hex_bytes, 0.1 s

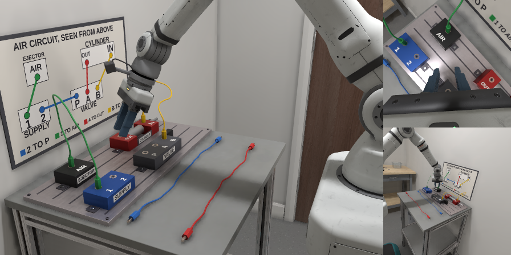R -185 366 907, -41 90 -13, -46 -9 88, 32. Base. Camera 495, 0 37 93, 100 1 0

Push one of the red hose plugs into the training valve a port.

6F07D27A47EC72478CB55800800800
